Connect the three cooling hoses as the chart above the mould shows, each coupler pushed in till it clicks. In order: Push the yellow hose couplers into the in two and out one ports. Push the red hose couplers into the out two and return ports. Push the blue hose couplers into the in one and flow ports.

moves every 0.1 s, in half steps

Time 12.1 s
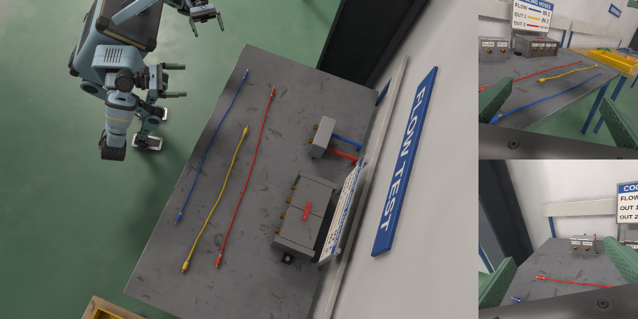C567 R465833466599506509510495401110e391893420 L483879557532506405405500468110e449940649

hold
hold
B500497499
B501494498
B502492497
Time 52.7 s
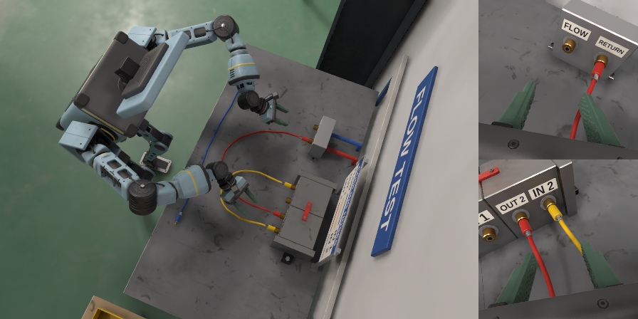C567 R529908365563556447435501424056e433850357 L569908470582557497497499400055e500850540

R431508493501536502500 L457510564501462502500
R431510493501536502500 L456508563500462500500
R429508496503538501500 L454508563500464500500
R429508496503538501500 L454506563501464502500
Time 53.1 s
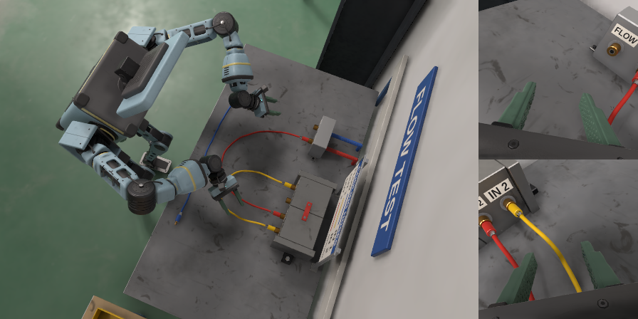C567 R514909364546557433417502444056e432849357 L559910484580557519525498403055e500850543

R429508496501536502500e501496504 L455506565501462502500e497494508
R429510496501536502500e501496504 L452508564501462502500
R428508496501536502500 L452508564501462502500
R428508498501536502500 L451508562501462502500
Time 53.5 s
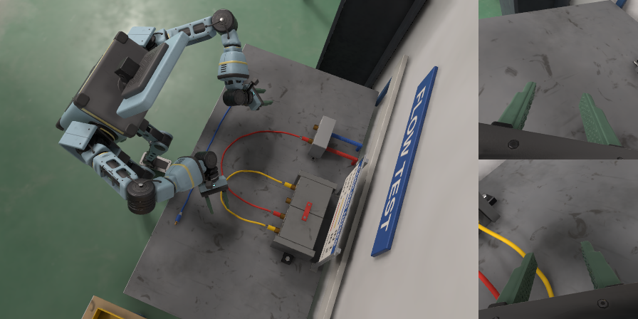C567 R498911363527558423405502469056e432849357 L549911499571558541551499414055e499849546

R428508498501538502500 L451508562501464502500
R431508499501538502500 L451508562501464502500
R429508500501536502500e496504495 L451508562499462503500e497504519
R429506500503534501500e493490498 L451508560498462501500e495502521
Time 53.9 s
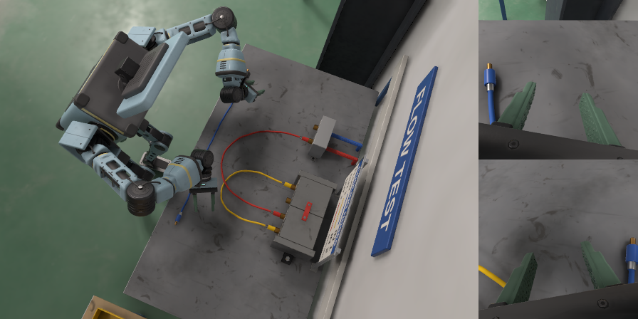C567 R482913363504559419400501496056e431850356 L538913512556559558572499431055e498851551

R428506498502536499500e491482499 L449506561500464500500
R429506500500536500500e493478505 L450506558501464502500
R432506501501534502500e493480505 L454508557501464502500
R439506503501532502500e492490497 L456506552501468502500e491502525
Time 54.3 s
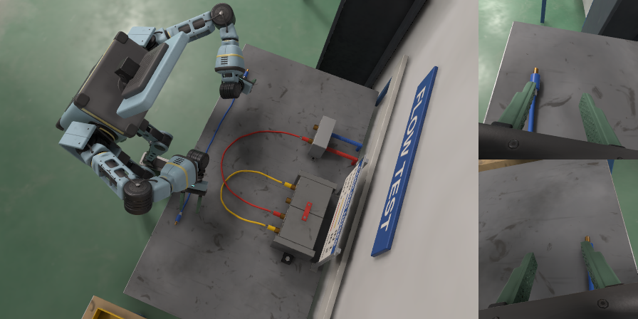C567 R467914363483560422402501522056e429846356 L527914525538559571588499453055e497853557

R453504501501524502500 L464504540501476502500e491492516
R470504501501516502500 L477502524500484500500e494492507
R486502501 L489500511500492500500
hold
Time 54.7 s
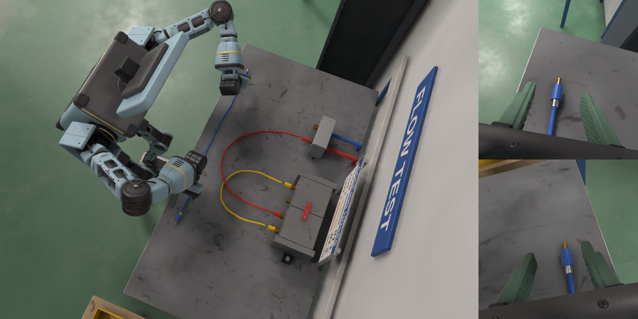C567 R459915363473560425406500535056e428846355 L522915531528559575594500465055e496851560

hold
hold
R500506500502502499476 L502508499500500500477
R501516502 L504516500
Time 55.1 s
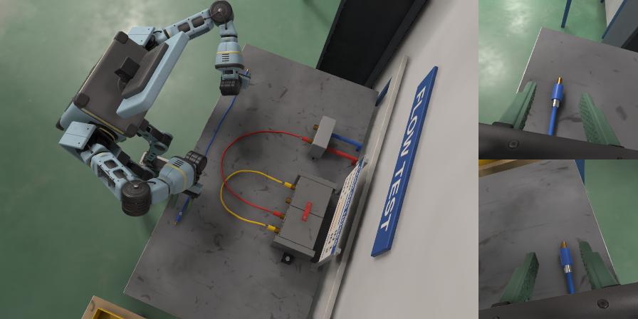C567 R459916363472561425406501535045e428846355 L522916532528559576594500465047e496852560

R500526504 L505526502500502500500
R498534507 L508534503
R498538507500502500500 L509540505500502500500
R498540505 L507542506501502502500
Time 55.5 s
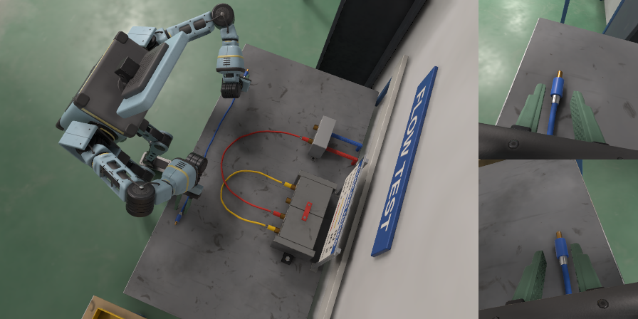C567 R459923365471561426407501536032e431851355 L524923532529559575593500464032e497855559

R498538501 L505538507
R497534499 L502532506498502501500
R497526497 L501524504
R499514498 L501516504
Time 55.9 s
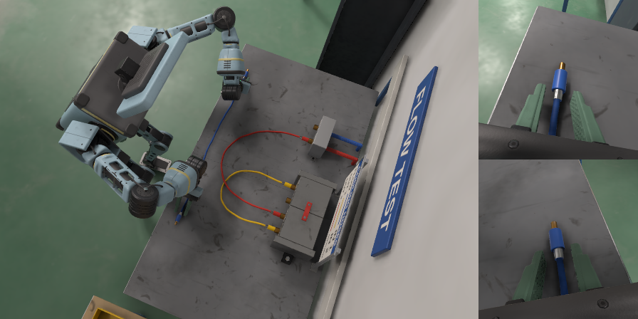C567 R459930364471560426407500536032e433855355 L524930534529560575593500463032e498859559

R499506498501500502500
R500502500 L500502500
hold
hold
R500500500500500500468 L500500500500500500468
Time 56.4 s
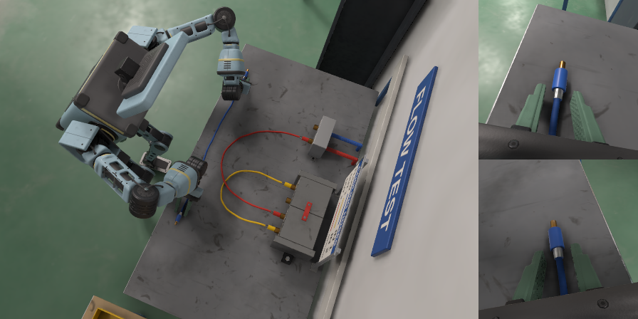C567 R459931364471560426407500536032e433856355 L524930534529560575593500463032e498860559

hold
hold
hold
R500498500 L500498500
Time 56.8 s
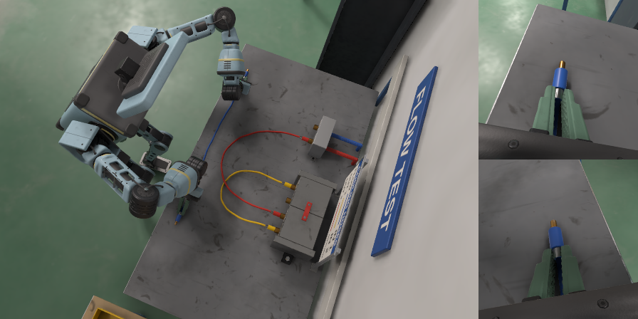C567 R459931364471560426407500536010e433856355 L524930534529560575593500463010e498860559

R501490502 L499490498e499488496
R503480503 L500480496
R512468504500496500500 L507468491500504500500
R524460506500490500500 L516460485500512500500
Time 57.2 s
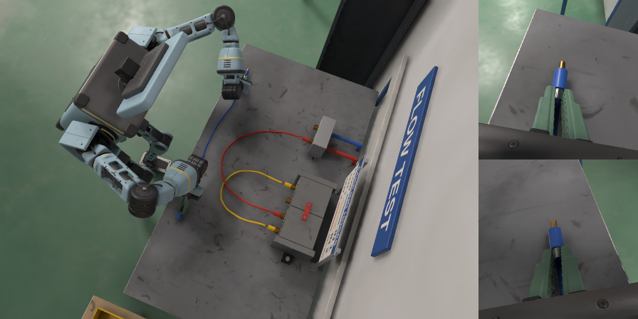C567 R460926365472561426406499535010e433853356 L525926533530560574593500462010e498857559

R543462507499480498500e505470517 L532462477502520499500
R562468504499470498500e509472522 L545468467502528499500
R572472504500464500500 L556472463500534500500
R573476506500464500500 L560476461498538501500
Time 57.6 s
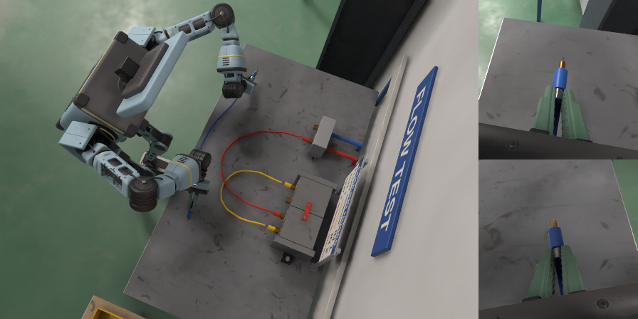C567 R472919366488561421401500515010e434848360 L534919526544559567583501444010e497852557

R575476505500464500500 L559476459499538498500
R578478506500462500500 L557476458499538498500
R578476506499462498500 L559476458500538500500e497502510
R576476507499462498500 L559476459500536500500e500516515
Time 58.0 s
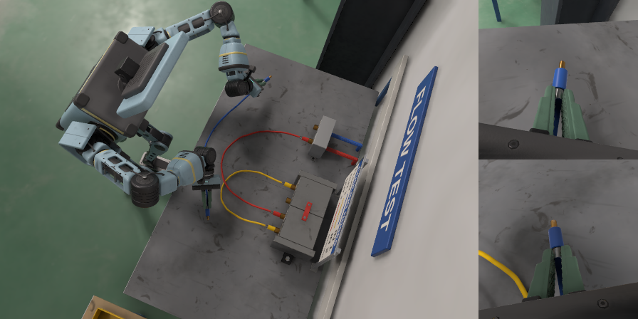C567 R489914367510560421401500487010e435845362 L547913517562559551564500423010e496851558

R575478511500462500500 L554480457500536500500e501520514
R573482516500462500500 L551482454500538500500
R572488523500464500500 L544488448500538500500
R572492530500464500500e509518501 L537492442500536500500
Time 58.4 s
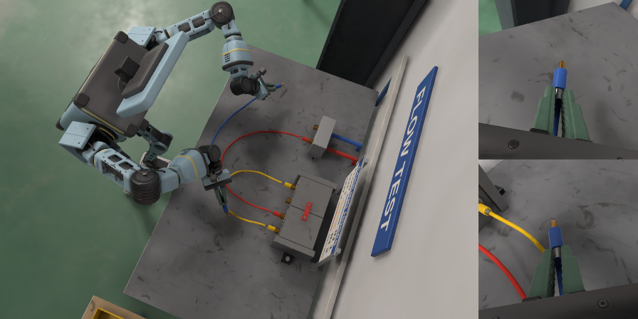C567 R505910371532560427408499460010e436844365 L558909507574559532540501408010e497853559

R572494534502462499500 L534494439497536499500
R570494535501462497500 L533494437497538499500
R570492537499462498500 L532494438500538500500e503496490
R571494539500462500500 L531494438500536500500e503492486
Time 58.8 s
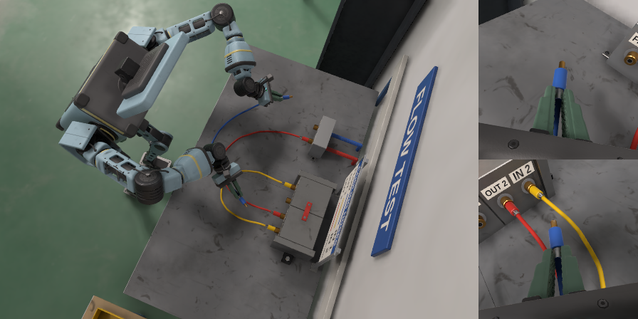C567 R521908378551560438423500436010e438847366 L566908493580559510512501401010e497853557

R570494537502462499500 L531494438500536500500
R568498536502464499500 L532498438500538500500
R566506530500466500500 L534504444498536501500
R565514522500466500500 L537514451498534501500
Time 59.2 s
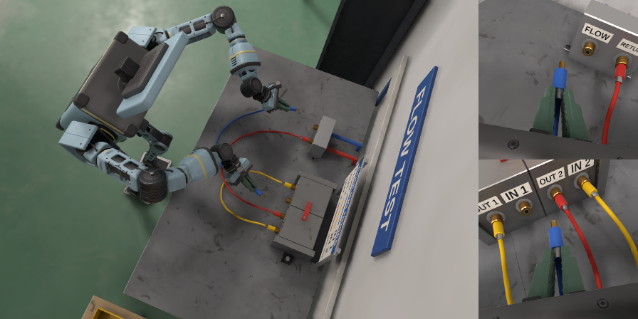C567 R537907386566560455444499417010e441850368 L573908479579560488485501401010e499854554

R561528506502470499500 L542528460500530500500
R554538494502474499500e511532500 L544538470500526500500e512524480
R543536489500480500500e510528503 L539536480500518500500e510520481
R532526489500488500500e510524503 L531528486500510500500e507518480
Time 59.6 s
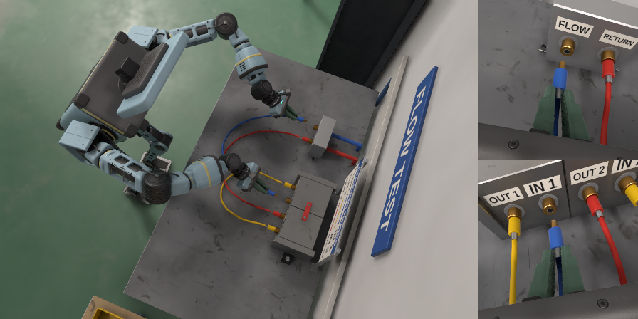C567 R549914386574560469462499408010e444856368 L582914472576560473466501406010e501859549

R520516492e506516504 L520516492498504501500e505508485
R510508494e504506505 L511506496498502501500
hold
hold
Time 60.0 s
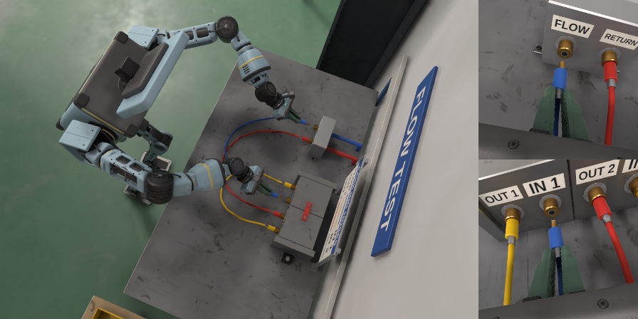C567 R552916385574560471463500407010e445859369 L585917471575560471464500407010e502860547

R500498500
hold
hold
R504502499502498499500 L504500499
R507502497 L507502497500502500500
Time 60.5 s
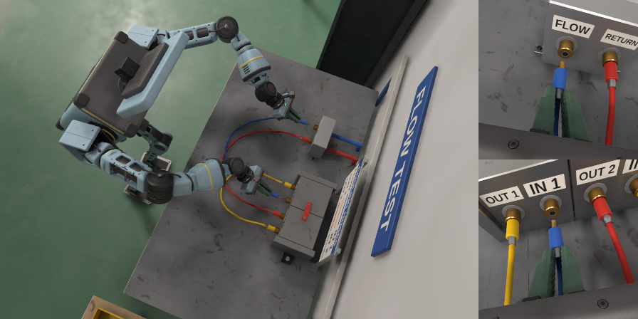C567 R552916385575560471464500407010e445859369 L586916471575560471464500407010e502860547

R513502495 L512502493501504502500
R517502493499498498500 L517502493501504502500
R517502493 L519502493
R517502493 L517500493
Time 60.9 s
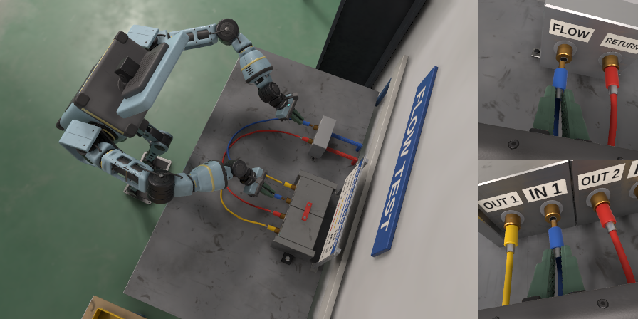C567 R555917383575560472465500406010e446861370 L589917469574560469462500408010e503861544

R513500495 L512498493
R509500496 L509500496
hold
R502500499500500500500
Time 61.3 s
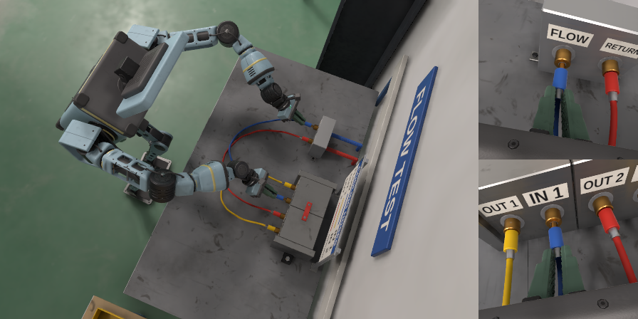C567 R557917382575560472465500406010e447862372 L591917469573561469461500408010e503862542

L502500499
hold
R504500499 L504500499
R512502493 L514502497
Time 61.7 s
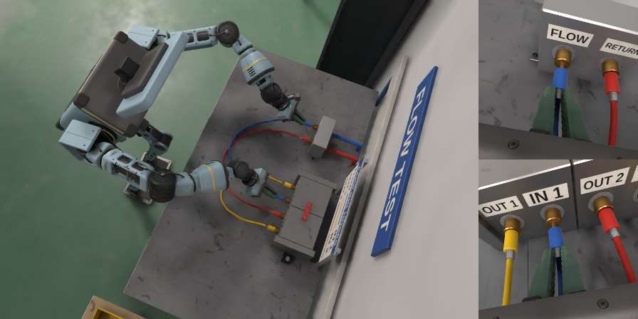C567 R557917382575560472465500406010e447862372 L591917468573561469461500408010e503862542

R523504487 L523504493499502498500
R528506483497502499500 L529506491
R527508481497502497500 L531508490
R531506479 L531506490
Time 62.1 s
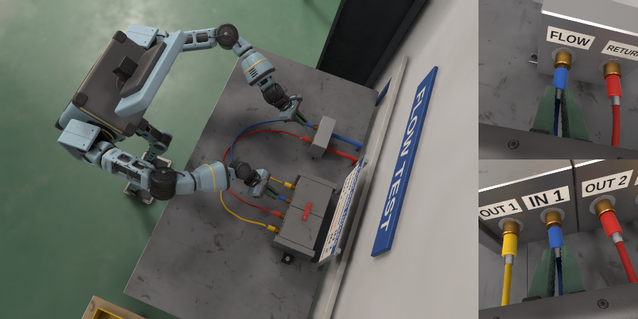C567 R559917382575560472465500406010e449864374 L593918468573561469461500408010e504863539

R532508477 L534506489500500496500
R532508477 L536506488
R530510478 L538506487
hold
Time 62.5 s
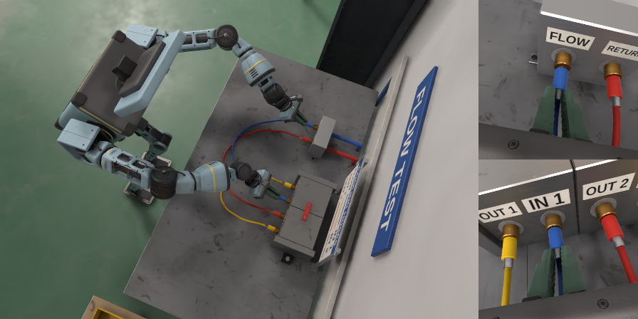C567 R560917381575560472465500406010e449865375 L593918468573562469461501408010e504864538

R528508478
R520506486 L527504492
R512502491499502498500 L509502496497498497500
R504498499 L501498497497498499500e498490505
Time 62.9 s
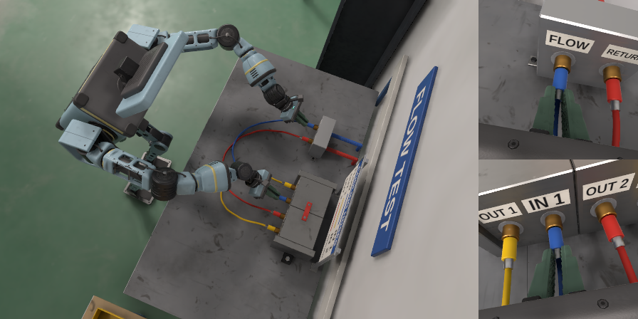C567 R560917381575560472465500406010e449864374 L594917467573561469461500408010e504863539

R497496503501500497500 L496496500e498488505
R495496504 L494494500
hold
hold
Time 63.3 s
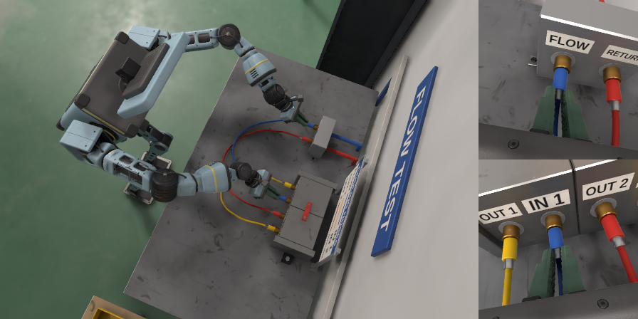C567 R560917381575560472464501407010e448863373 L594917467574560469462500408010e504862539

R497496503500500500540 L496496500500502500540
R499496503501500502540 L497496499500500500540
R497494503500498500540 L498496501500500500538
R498492501500500500532 L500498500
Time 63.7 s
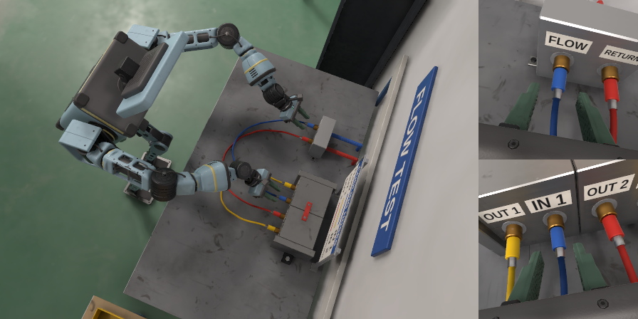C567 R560916382575560472465501406046e448863373 L593916468573560469461500408054e503862539

R493482503500500500500e492478497 L496490501
R483466505 L491480504
R464452497 L482464509
R450448487 L474454510
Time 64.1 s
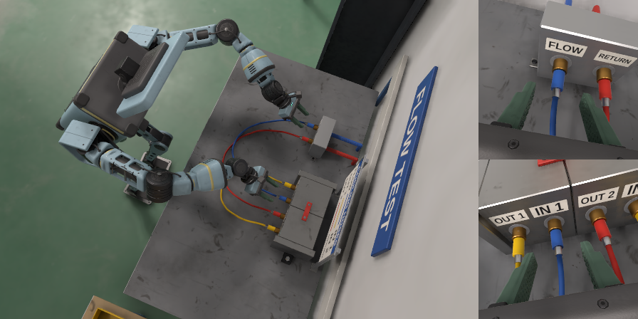C567 R554908382575560472465501406056e445857370 L590911469573560469461500408056e503859542

R436450469 L463450515
R426458454 L453452516
R420460444e426460437 L444452522
R420464444e420470439 L440454523e479484556
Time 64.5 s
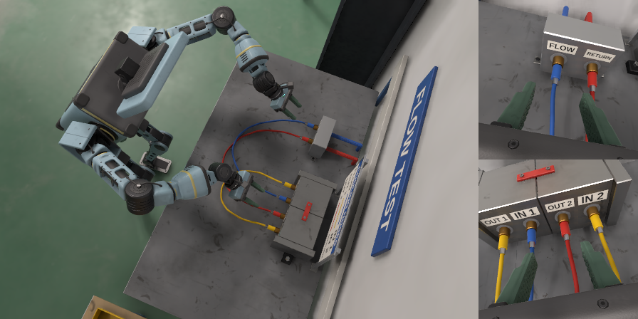C567 R538898371575560472465501406056e431848357 L579900473574560469461500408056e499852552

R422466445e420498435 L440458523
R427468447 L446462521
R445478459 L458470514
R466486475 L474482510e491500521
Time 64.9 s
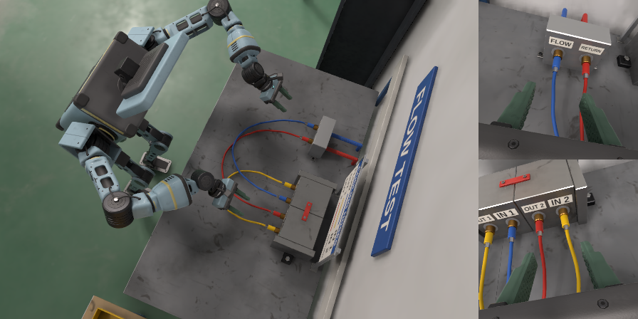C567 R524892362575560472465501406056e415847345 L568892477574560469461500408056e494850562

R485494489 L490494506e498510512
R497498497 Le501504502
hold
hold
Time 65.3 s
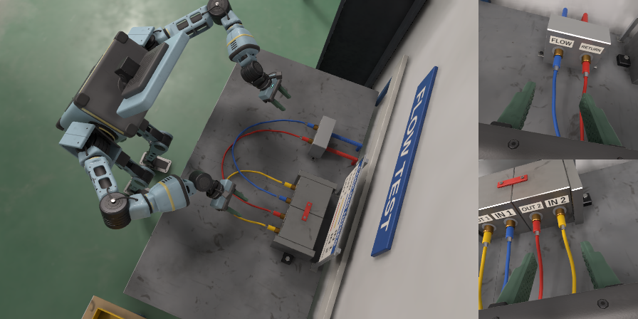C567 R522892361575560472465501406056e412847343 L568892478574560469461500408056e494850563

hold
L500500500
hold
hold
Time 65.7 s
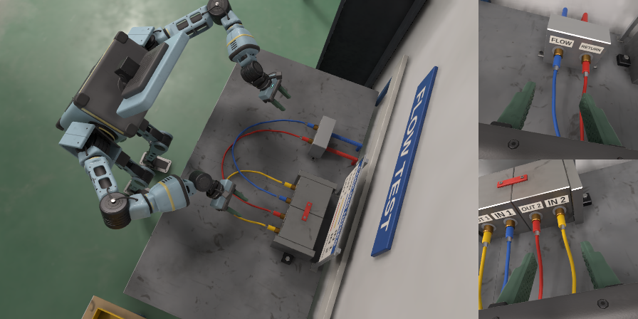C567 R523892361575560472465501406056e412847343 L568892478573560469461500408056e494850563

hold
hold
hold
hold
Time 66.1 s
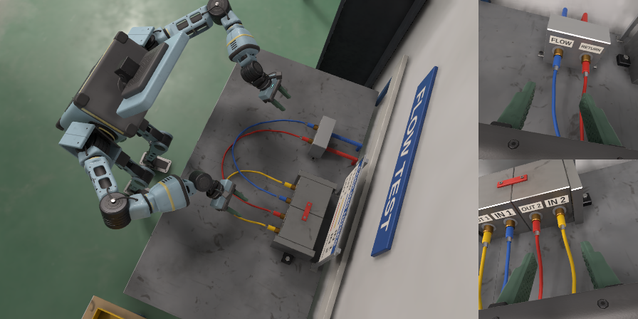C567 R522892361575560472465501406056e412847343 L568892478573560469461500408056e494850563

done
